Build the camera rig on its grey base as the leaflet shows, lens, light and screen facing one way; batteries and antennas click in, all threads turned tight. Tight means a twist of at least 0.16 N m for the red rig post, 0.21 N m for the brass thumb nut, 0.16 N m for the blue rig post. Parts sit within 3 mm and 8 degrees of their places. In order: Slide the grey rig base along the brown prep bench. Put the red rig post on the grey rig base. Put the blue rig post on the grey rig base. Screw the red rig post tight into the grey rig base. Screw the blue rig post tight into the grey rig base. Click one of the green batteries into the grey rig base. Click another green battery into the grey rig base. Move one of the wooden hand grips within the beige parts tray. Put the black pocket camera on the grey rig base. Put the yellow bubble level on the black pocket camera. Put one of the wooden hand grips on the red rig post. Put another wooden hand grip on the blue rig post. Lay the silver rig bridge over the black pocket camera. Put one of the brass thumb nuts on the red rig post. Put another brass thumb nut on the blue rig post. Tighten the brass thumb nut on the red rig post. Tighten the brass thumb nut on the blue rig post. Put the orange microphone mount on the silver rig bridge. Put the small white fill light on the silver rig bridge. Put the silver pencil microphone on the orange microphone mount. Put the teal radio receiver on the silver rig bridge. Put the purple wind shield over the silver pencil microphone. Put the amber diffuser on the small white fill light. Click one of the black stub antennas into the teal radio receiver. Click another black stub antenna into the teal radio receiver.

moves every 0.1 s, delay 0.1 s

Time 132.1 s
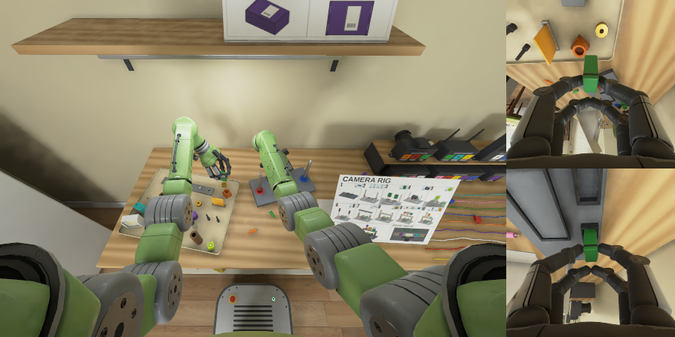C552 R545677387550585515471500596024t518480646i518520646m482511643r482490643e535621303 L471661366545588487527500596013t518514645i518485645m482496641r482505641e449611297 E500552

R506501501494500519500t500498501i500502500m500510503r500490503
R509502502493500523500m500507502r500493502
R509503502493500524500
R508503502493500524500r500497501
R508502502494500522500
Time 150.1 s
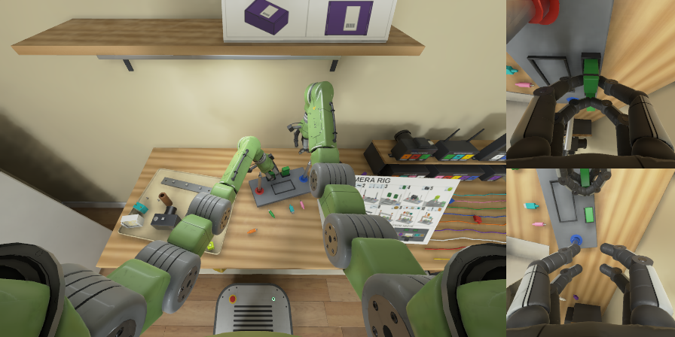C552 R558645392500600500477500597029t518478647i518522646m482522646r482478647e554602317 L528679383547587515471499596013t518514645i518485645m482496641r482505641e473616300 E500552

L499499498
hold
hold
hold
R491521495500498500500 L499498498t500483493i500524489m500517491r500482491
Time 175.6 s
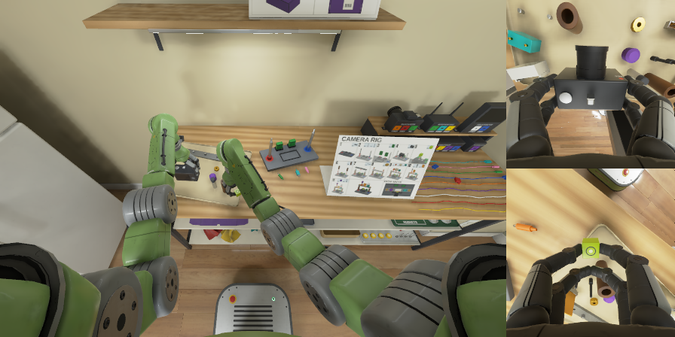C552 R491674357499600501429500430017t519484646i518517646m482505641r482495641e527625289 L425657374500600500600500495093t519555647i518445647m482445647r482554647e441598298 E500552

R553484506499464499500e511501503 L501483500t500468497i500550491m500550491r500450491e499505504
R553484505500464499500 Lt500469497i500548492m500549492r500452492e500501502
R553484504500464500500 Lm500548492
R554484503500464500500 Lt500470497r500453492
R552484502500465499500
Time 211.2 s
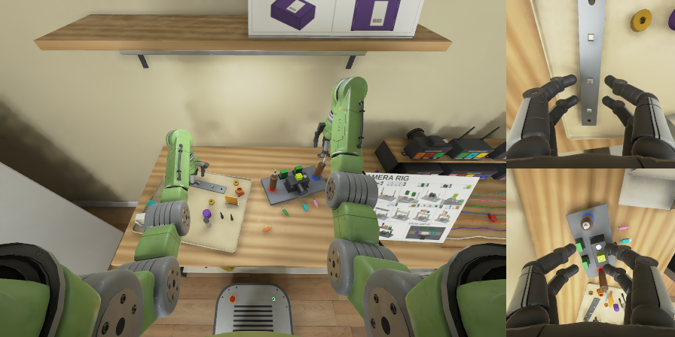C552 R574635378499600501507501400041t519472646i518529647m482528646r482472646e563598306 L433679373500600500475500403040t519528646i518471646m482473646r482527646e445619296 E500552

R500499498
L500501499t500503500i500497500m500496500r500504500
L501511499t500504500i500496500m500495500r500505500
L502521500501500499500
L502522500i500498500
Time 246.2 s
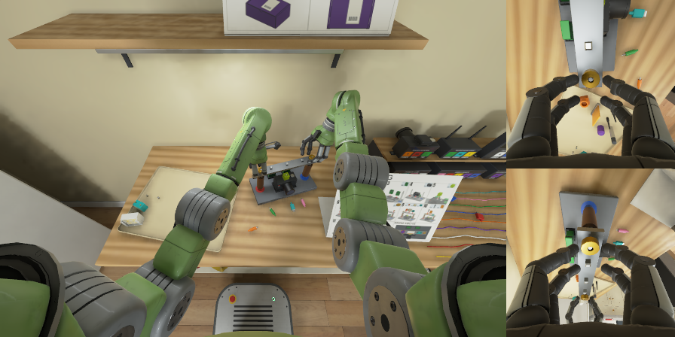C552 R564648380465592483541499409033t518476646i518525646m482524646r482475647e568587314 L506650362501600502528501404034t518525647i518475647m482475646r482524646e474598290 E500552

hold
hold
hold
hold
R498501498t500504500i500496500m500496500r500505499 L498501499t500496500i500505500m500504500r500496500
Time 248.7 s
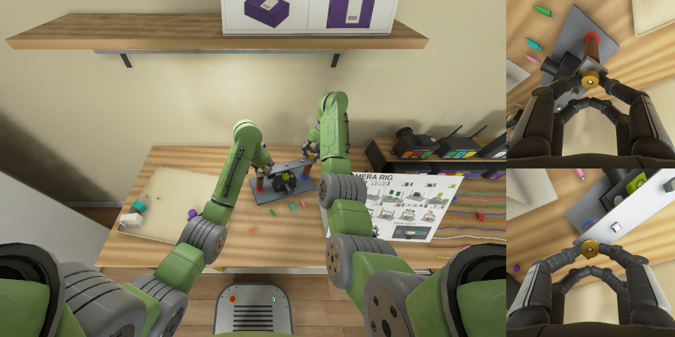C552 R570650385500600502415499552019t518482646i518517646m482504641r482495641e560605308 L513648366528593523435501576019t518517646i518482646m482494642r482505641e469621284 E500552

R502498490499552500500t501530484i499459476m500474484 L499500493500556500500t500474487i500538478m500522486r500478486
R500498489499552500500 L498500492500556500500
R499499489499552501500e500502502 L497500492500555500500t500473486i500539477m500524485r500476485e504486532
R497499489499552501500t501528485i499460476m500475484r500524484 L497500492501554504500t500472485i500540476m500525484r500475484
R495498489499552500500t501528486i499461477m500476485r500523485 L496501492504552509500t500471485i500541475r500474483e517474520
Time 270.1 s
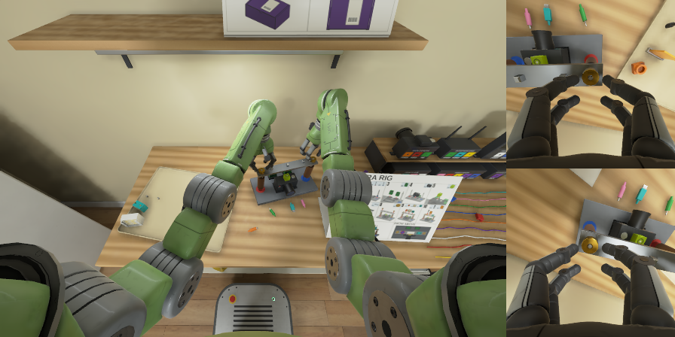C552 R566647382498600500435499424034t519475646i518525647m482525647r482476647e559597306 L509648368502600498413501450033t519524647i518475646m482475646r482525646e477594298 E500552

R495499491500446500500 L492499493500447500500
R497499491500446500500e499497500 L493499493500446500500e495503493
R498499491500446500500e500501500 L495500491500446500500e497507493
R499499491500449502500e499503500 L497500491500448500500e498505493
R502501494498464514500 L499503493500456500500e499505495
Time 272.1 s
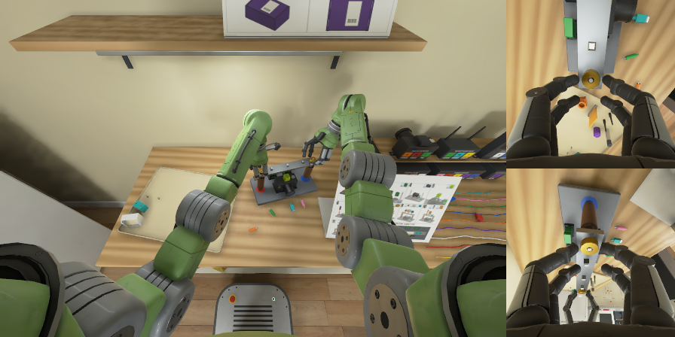C552 R566649378463591483541499409030t519477646i518523647m482523647r482477647e570587314 L506651363502600502529501404029t519522647i518477646m482477647r482523646e474599291 E500552

Ri500495500m500495500r500505500 Lt500494500m500506500r500495500
Rt500499500i500495500m500495500r500505500 Li500505500m500505500r500495500
Ri500499500m500497500r500505500 Lt500492497i500508497m500508497r500492497
R499500498500503500500t500514495i500480492m500482493r500517493e500509499 L499500498500504500500t500479491i500526488m500525488r500474488e500499502
R499499500500521500500t500528488i500465481m500467482r500532482e500510500 L499500502500522500500t500468483i500541475m500538476r500462476e501502507
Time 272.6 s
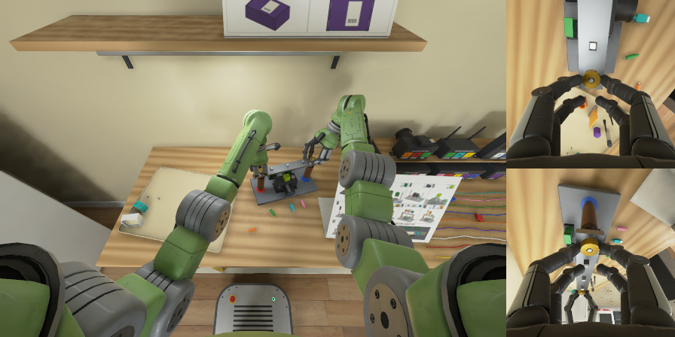C552 R566649379462591485535499406023t518480647i518519647m482509644r482490644e570589313 L506651363502600502522502402020t519518646i518482646m482494642r482506642e474598291 E500552

R498499502500540500500t500536480i500453468m500459470r500540471 L499499506500542500500t500466481i500545470m500535475r500465475
R499499502501549499500m500469477r500531478 L500499507500552500500m500530479r500470479
R499499502500551499500t501535480i500453469m500471479r500529480 L501499507500555500500t498467482i500544473m500529481r500471481
R498500503497550494500t500533481i500458472m500472480r500528481 L501499507501556500500i500543474m500528482r500472482
R498501504493548487500t500532482 L498499507502556500500t497469483i500539476m500527483r500473483
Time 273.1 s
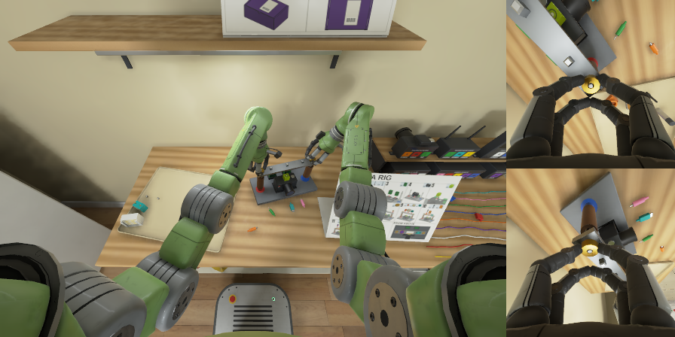C552 R565649382470594516448498414019t518482646i518517646m482504641r482494641e565606300 L508652366503600498430500429001t519511644i518494643m482495641r482505641e475600297 E500552

R498502506486545482500 L496498509502555500500t498474486i500531480m500524485r500476485
R499503507479544481500 L500496508502555500500t499506503i500486507m500491505r500510505
R503502506482546488500 L504496505510552501500
R505500503492541495500 L506495503515542500500
R503499500498522498500t501533482i500457472m500471480r500529481e499499505 L505497500510522500500i500486505m500493502r500506502e500522490
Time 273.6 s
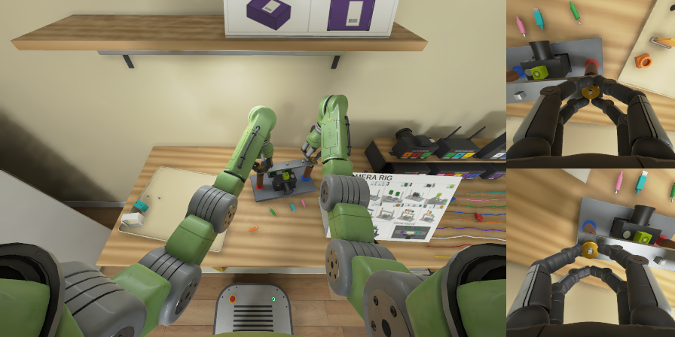C552 R568651384498600502403499476019t518482646i518517646m482504641r482494641e560602307 L511650368503600509401502510010t519513646i518488646m482487646r482513646e478607295 E500552

Li500491503m500497501r500502501
Lt499502501i500498500m500499500
L500500500i500501500
R499499499500500500500 L499499499500500500500
hold
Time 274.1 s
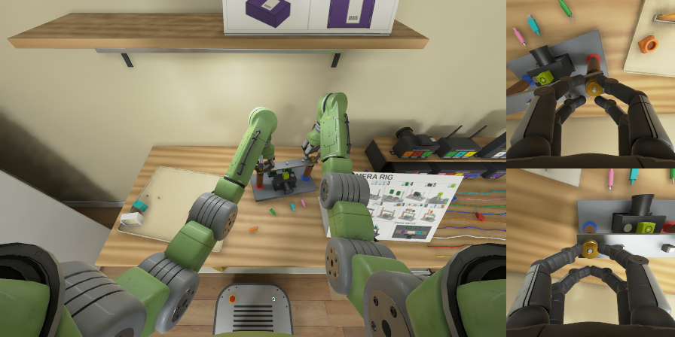C552 R568650384498600502402499478019t519482646i518517646m482504641r482495641e560601307 L511649368503599510401501513014t519515647i518485647m482485646r482514647e478608295 E500552

Lt499501501
hold
hold
Rt500524489i501467483m500479487r500521488 Lt498504500i500497500m500497500r500503500
R500498499t500507498i500489497m500493497r500507497 Lt498510500i500492500m500491501r500509500
Rt500499500i500500501m500501500r500499500 Lt499513500i500491500m500490501r500510500
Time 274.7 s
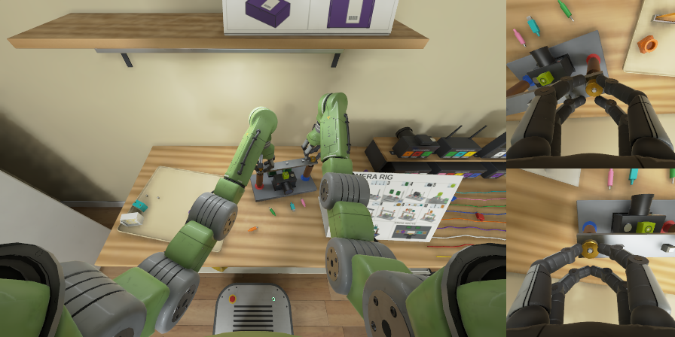C552 R568650384498600502402499478020t519482646i518518647m482504642r482494642e559601307 L511649368503599510401501513019t518518647i518483647m482483647r482517647e478608295 E500552

Rt500499500i500501500m500501500 L499499500t499513500m500493500
Rt500498499i500501499m500501499r500499499 Lt501505500
Rt500498500i500501499m500501500r500499500 Lt501498500
Rt500494500i500504499m500509501r500491501 Lm500499500
Rt500495500i500504499m500513503r500488503
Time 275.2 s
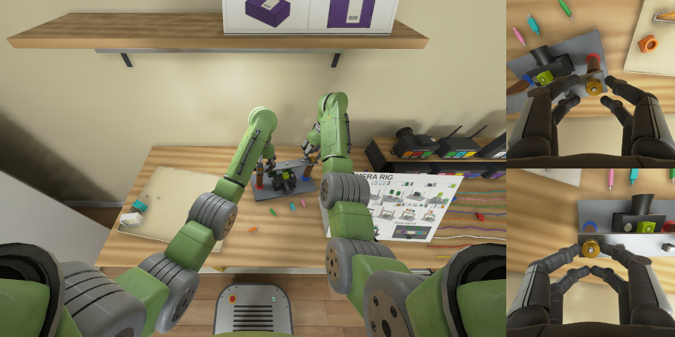C552 R568649384499600502402499478030t519477646i518522646m482510642r482488642e559601307 L511649368503599510401502512034t518526647i518476647m482476647r482525647e477608294 E500552

Rt500497501i500504500m500514504r500487504
Ri500502500m500511503r500491503
R499498499r500494502 L500499500
R500498500500500499500m500504501 L501498501
L500498500499500500500
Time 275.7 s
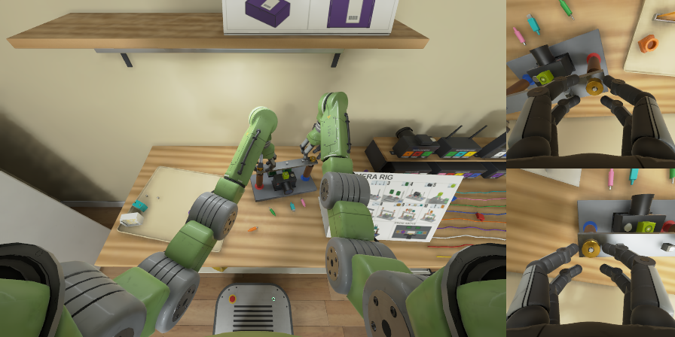C552 R568649384499600501402499478034t519475647i518525646m482523646r482477646e559600307 L512649369503599510401502512033t518525647i518476647m482476647r482525647e478608295 E500552

hold
L499500498500500500500
hold
R499498498
Rr500499500 L499499499
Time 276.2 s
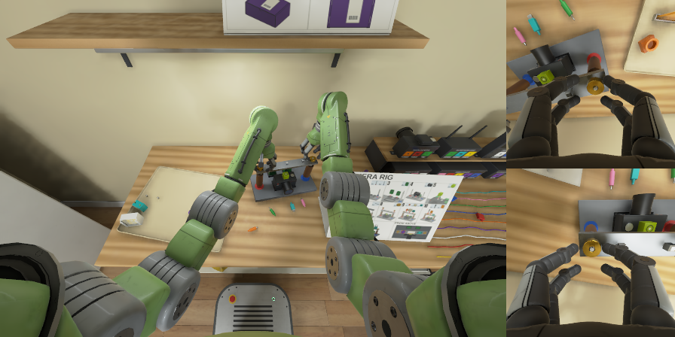C552 R568649384499600501402500478034t519475647i518525646m482524646r482476646e559600307 L512649369503600509401501512033t518525647i518476647m482476647r482525647e478607295 E500552

R497496498500490500500 L497496500497490500500
R495490497500472500500 L495492500490473500500
R494489496500461500500 L494491500489464499500
R494494496500461500500 L493495498495465499500
R494497495500464500500 L494498497499468500500
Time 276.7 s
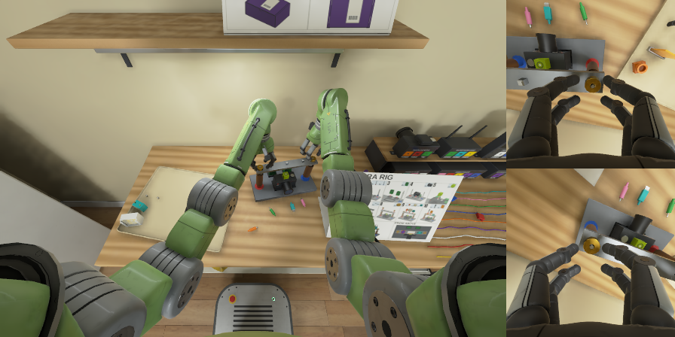C552 R566646383499600501425499434034t519475647i518525646m482524646r482475646e558597306 L509647368502600499406501466033t518525647i518476647m482476647r482525647e478598299 E500552

R495498494500465500500 L494498496500469500500
R497499493500464500500 L494499495500469500500
R497499493500464500500 L495500495500468500500
R499501494503469511500 L496503495500465500500e497501495
R504506495506478532500 L496508494500460500500e497504493
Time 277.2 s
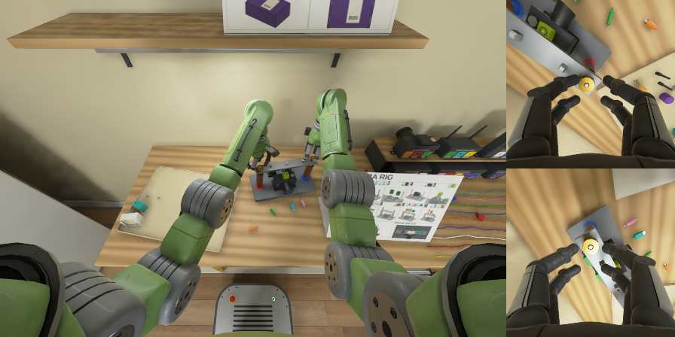C552 R565646381485599501485498401034t519475647i518525646m482524646r482475646e560594304 L507647367502600500450501414033t518525647i518476647m482476647r482525647e476596296 E500552

R507505496505487536500 L498509494500467500500e498503494
R506500498503495520500 L500504496500484500500e499502498
L498503498
hold
hold
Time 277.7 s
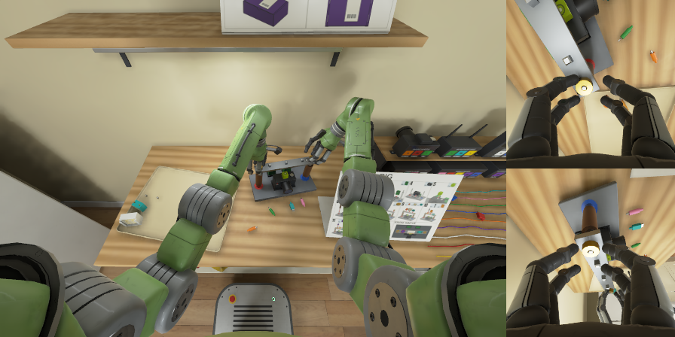C552 R565647380460592502493499400034t519475647i518525646m482524646r482475646e569595304 L506649366503600501470501404035t518525647i518474647m482476647r482525647e474597294 E500552

R498499498501500500500 Li500501499
hold
hold
L499494498i500504499
L498489500
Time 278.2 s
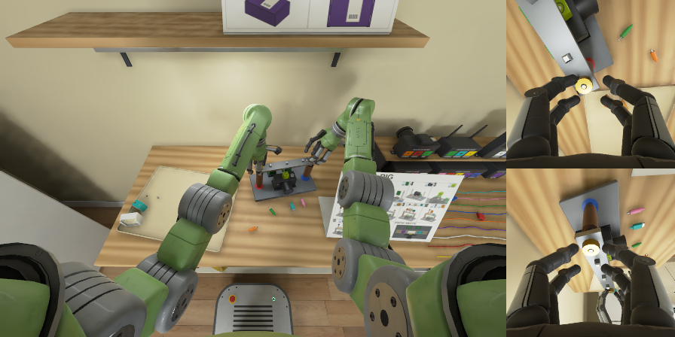C552 R566647380460592503493500400034t519475647i518525646m482524646r482475646e569596304 L507647366503600501470501405035t518525647i518474647m482476647r482525647e475597294 E500552

L495491506i500505499
L492497511i500501500
L495504508
L498509502i500499501
L499507499
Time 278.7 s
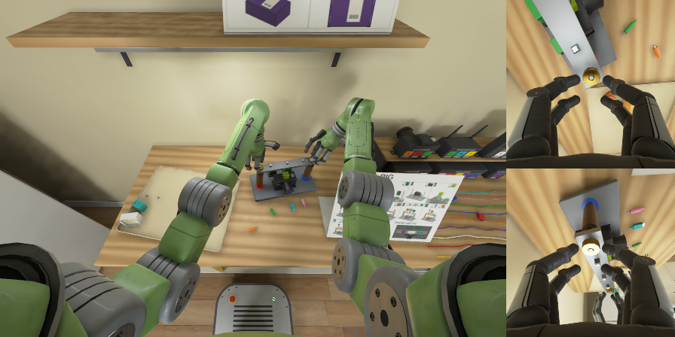C552 R566647380460592503493500400034t519475647i518525646m482524646r482475646e569596304 L505649369502600500470501405033t518525647i518476647m482476647r482525647e475596297 E500552

Li500499500
hold
hold
hold
hold
hold
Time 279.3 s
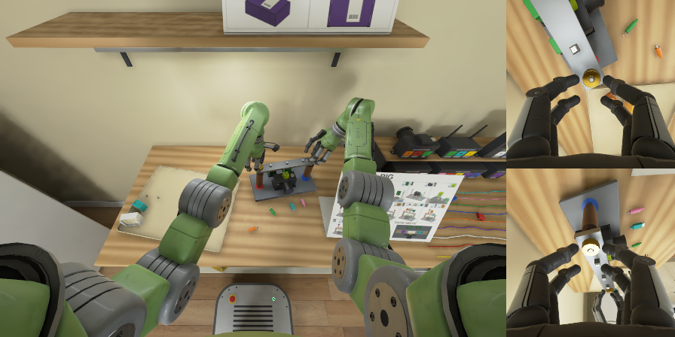C552 R566647380460592503493500400034t519475647i518525646m482524646r482475646e569596304 L505649369502600501470501405034t518525647i518475646m482476647r482525647e475596297 E500552

L498499499
hold
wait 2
R497500498t500506499i500495500m500495500r500505500 L499500499t500494500i500505500m500505500r500494500
R496501498i500490500m500490500r500510500 L499501499i500510500
Rt500506499m500495500 Lt500494500i500506500m500505500
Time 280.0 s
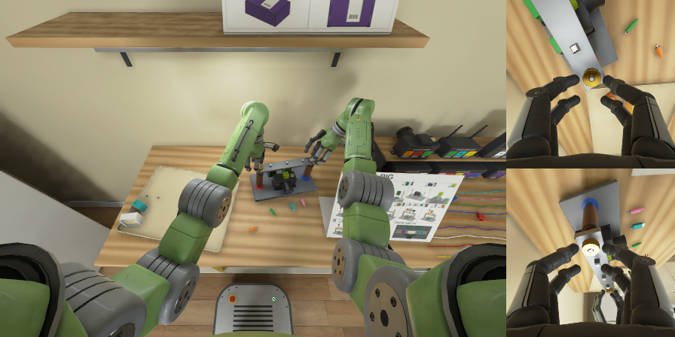C552 R565647380460592503493500400029t519478647i518523646m482522646r482477646e569596304 L505649370502600501470501405029t518522647i518477646m482477647r482523647e475596298 E500552

Rt499500500i500501500m500495500r500504500 L499500499t500499500i500505500m500505500r500494500
Rt500506498i500491497m500493498r500506498 Lt500500499i500500499m500505500r500495500
R499499499500504500500t500519492i500473488m500475488r500523489 L499500500500504500500t500492497i500510497m500509497r500491497
R499499501500522500500t500530485i500458476m500462476r500537477 L500500502500522500500t500478491i500527487m500525488r500475487
R499499502499540499500t500533482i500454470m500464474r500536474 L502499504500542500500t500467483i500541475m500538475r500462475
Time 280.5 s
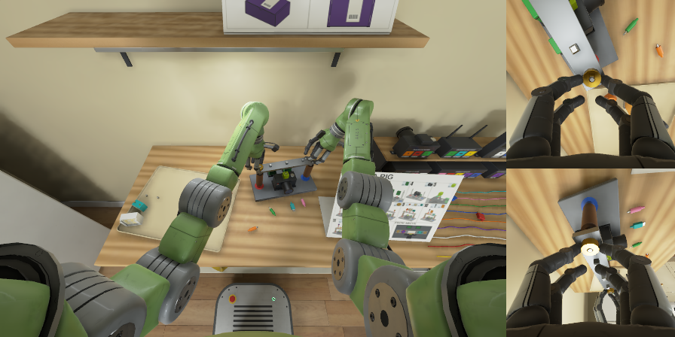C552 R565647381461592508479500402020t518482646i518518646m482505641r482495642e568600301 L505649370502600500457501410021t518520647i518483646m482491644r482509644e475596298 E500552

R499500503496546493500t500533482i500455470m500469478r500532478 L504499505501551500500t500465480i500544470m500535475r500465475
R499501504491545487500 L505499504501553500500i500546469m500531478r500469478
R499502505483543483500 L506498503500553500500t500466481m500530479r500470479
R500502506478542483500r500531478 L506498501502553500500t500467482i500546470
R502501504484545490500 L506497498511550499500
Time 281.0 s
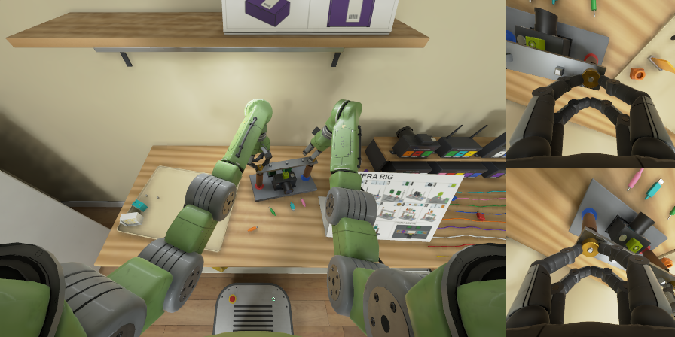C552 R567649384494600506413498451019t518483646i518518646m482505641r482495642e560601304 L509649373502600499401501487019t519517646i518482646m482495641r482504641e478598302 E500552

R505499501493548496500 L504496495520547497500
R506498498498550499500 L502495492525545493500
R507498497500551500500 L501496492524545490500
R506498496500551500500 L500498493515548492500t500469483i500546469m500530480r500471480
R505498495500550500500 L499499494505551496500t500470484i500546470m500529481r500472481
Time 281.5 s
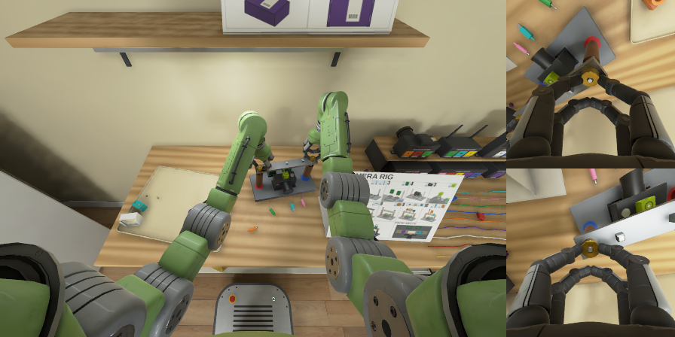C552 R570649384500600501409500542019t518483646i518518646m482505641r482495642e560602308 L512647371526593525428502569019t519517646i518482647m482495641r482504641e470618288 E500552

R504498494500550500500 L499500495501553499500i500545471m500528481
R503498492500551500500 L498500494500553500500
R502498491500551500500 L496500494500553500500t499471485i500544472m500527482r500473482
R501498491500551500500 L495500494500553501500t499472485
R499498491500551500500 L494500495501553503500t499472486i500544473m500527483r500474483
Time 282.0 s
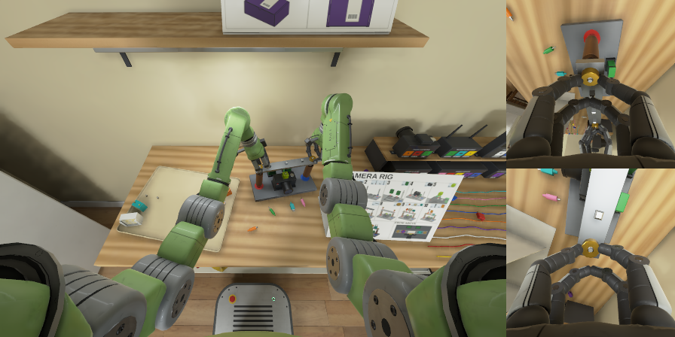C552 R573649380502600501483499599019t518483646i518518646m482505641r482495642e560608306 L513648367536593491519502598019t519517646i518482646m482495641r482504641e469609301 E500552

R498498491499550501500 L494500495504552506500i501543473m500526483
R496498492499550501500 L494502494511548513500
R495498492500551500500 L494503494519545518500
R494498493500550500500 L492503494521546515500t500473486i501542474m500525484r500475484
R493498494500547500500 L491502495516545509500t500473487i501541475m500524485r500476485
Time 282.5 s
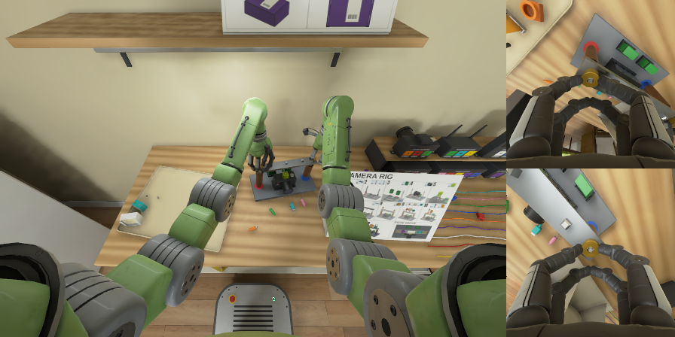C552 R571649377501600500571499570019t518483646i518518646m482505641r482495642e560613305 L511649364503600494589501546020t519518646i518482647m482495642r482504641e478609301 E500552

R494498496500529500500 L492501498509529504500
L495500499503511501500i501541475
Li501537477r500477485
Li501536479m500523486r500477486
Rt500525488i499464480m500476485r500524485 Lt499479491i501528486m500518490r500483490
